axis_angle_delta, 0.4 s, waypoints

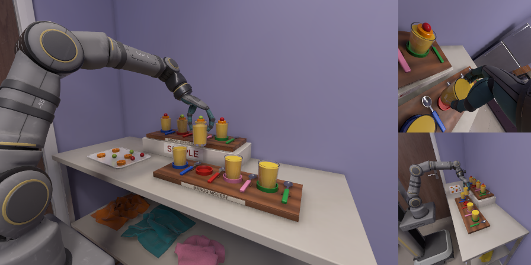R 528 -83 167, 0 0 -100, 28 -96 0, 47, tips 13 10 104, 20 69 105, 6 70 105. Base. Camera -1 -400 283, 84 50 -21, 52 -86 0

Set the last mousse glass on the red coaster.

position: -2.0 -2.9 -5.8; rotation: 0.09 0.09 -0.99 0.7; gripper: 3.2; thumb: 0.1 1.6 -0.2; index: 0.0 -0.7 0.0; middle: 0.0 -0.8 -0.1
base: 0.0 0.0 0.0
